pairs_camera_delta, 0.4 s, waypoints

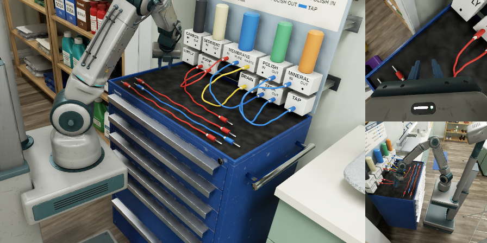R -76 -235 1391, -12 48 87, 99 1 13, 29. Base. Camera 588, 8 -85 -51

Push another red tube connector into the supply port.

position x=-64 y=+18 z=-27 rotation rx=+1.8 ry=-21.9 rz=-12.9 | base forward=+0 left=+0 turn_left=+0.0
